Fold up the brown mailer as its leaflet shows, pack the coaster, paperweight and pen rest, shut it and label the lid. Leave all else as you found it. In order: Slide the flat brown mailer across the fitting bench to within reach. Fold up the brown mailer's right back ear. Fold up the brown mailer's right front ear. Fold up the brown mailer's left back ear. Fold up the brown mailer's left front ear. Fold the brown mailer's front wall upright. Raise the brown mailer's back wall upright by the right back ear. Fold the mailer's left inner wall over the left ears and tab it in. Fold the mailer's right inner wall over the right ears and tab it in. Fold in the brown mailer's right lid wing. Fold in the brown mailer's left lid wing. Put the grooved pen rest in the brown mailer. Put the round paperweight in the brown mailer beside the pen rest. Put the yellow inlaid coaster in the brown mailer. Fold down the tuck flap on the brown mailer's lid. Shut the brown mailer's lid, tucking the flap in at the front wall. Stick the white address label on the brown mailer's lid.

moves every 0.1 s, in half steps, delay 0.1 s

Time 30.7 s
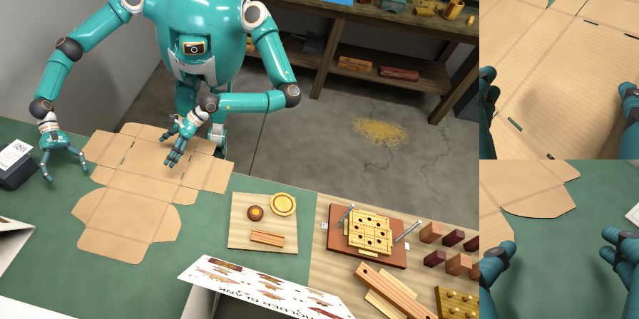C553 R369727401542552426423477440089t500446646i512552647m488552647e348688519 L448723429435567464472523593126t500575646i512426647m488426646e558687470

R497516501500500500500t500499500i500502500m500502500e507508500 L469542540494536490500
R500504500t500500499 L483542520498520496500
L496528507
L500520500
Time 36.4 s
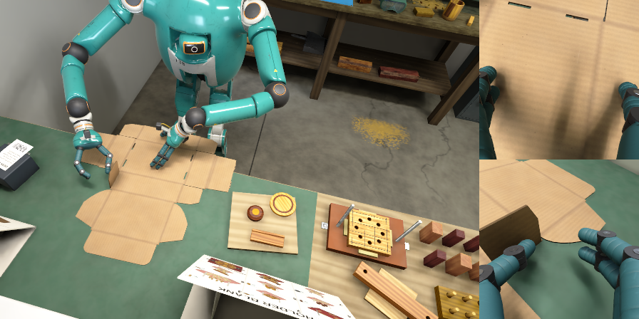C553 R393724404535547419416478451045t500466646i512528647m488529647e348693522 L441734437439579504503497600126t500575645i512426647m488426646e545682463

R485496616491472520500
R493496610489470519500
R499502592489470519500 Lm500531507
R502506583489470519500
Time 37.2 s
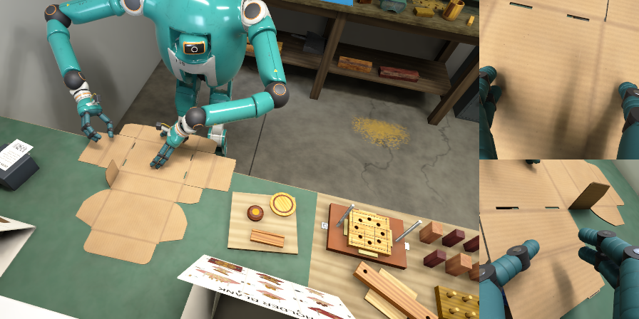C553 R389725446552546428451448430042t500470646i512528647m488529647e331674553 L441734438439579504503497600126t500575645i512426647m488427647e545682463

R509512563484470519500
R507510562484470519500 Lm500529507
R504508540490478513500
R502504513 Lm500528507
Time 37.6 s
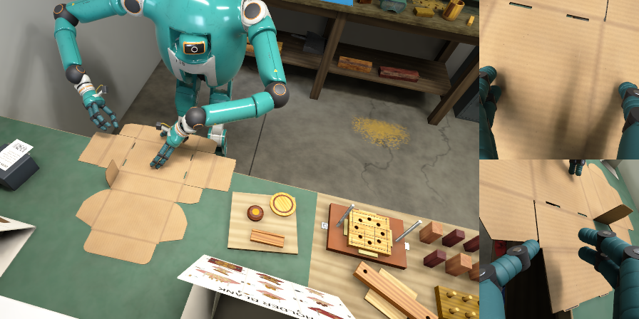C553 R391727461560547435475434429042t500470646i512528647m488529647e332680566 L441734438439579504503497600126t500575645i512426647m488427647e546682463

hold
R499502497
Lm500528506
hold
R499504497 Lm500527506
hold
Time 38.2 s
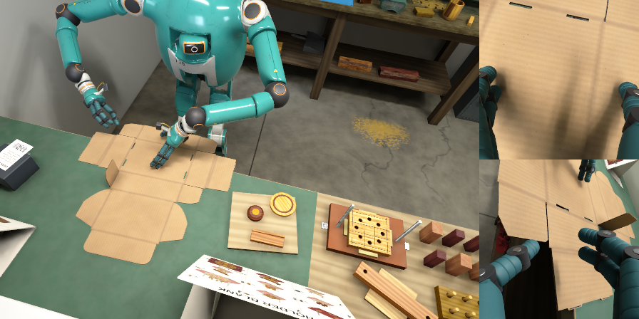C553 R391727463562547437479433429042t500470646i512528647m488529647e332680568 L441734438439579504503497600126t500575645i512426647m488427647e546682463

R499504497
hold
Lm500526505
hold
R499506497499500502500
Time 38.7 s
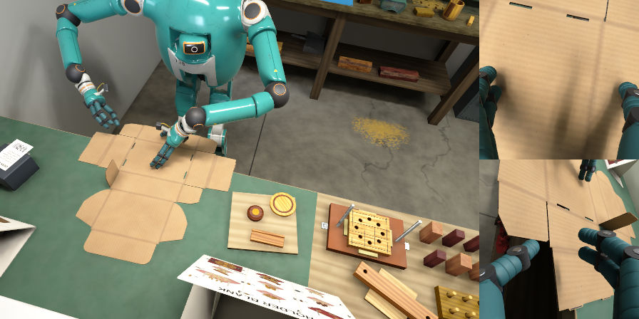C553 R391728463562547437479433429042t500470646i512528647m488529647e333681568 L441734438439579504503497600126t500575645i512426647m488427647e546682463

R498520499495498504500
R500536500491494504500 L506534510
R503548499488492505500 Lm500525506
R515544497488492505500
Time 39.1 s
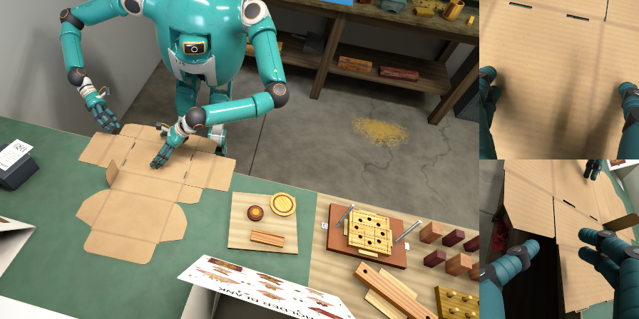C553 R391733463563545437483428432042t500470646i512528647m488529647e334686569 L441734438439579504504497600126t500575645i512426647m488427647e545682463

R543524490
R558496485506504497500e487478460
R544464484522514487500e463424441 Lm500524506
R529444487532520477500e458402441
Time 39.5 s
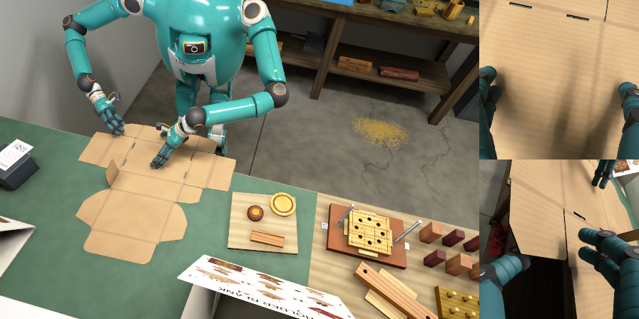C553 R401735461563545437482429432042t500470646i512528647m488529647e337690565 L441734437439579505504497600126t500575645i512426647m488427647e545682463

R526450487537524468500e473422452
R530458488537528464500e493474473 L504534509516500496500
R546472485534526466500e514538488 Lm500524506
R565490485528520472500e531582486 Lm500523506
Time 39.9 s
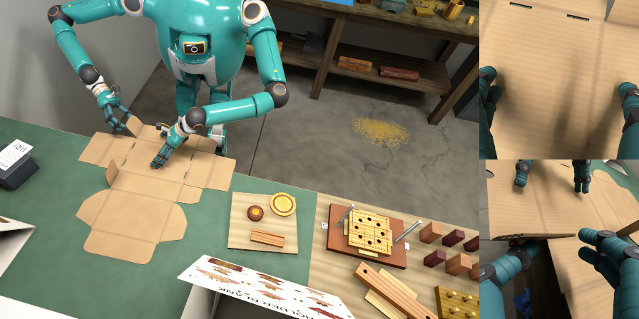C553 R408724459562547437456455422042t500469646i512528647m488529647e331676555 L441734438439579504504497600126t500575645i512426647m488427647e546682463

R569510481518514481500
R566534483
R552544487 Lm500522506
R533544492
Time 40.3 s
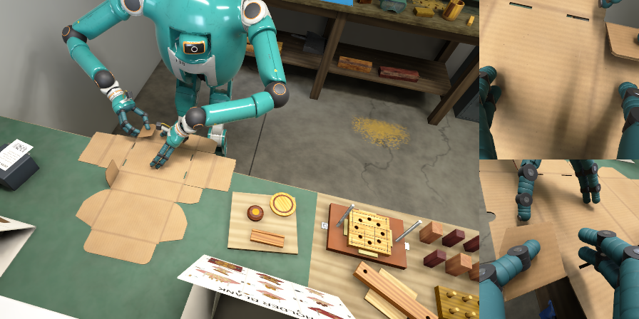C553 R423728456563547438445469422041t500470645i512528647m488529647e339694552 L441734438439579504504497600126t500575645i512426647m488427647e545682463

R515532495
R504518498 Lm500522507
R492500498
R479482499502502501500t500497501
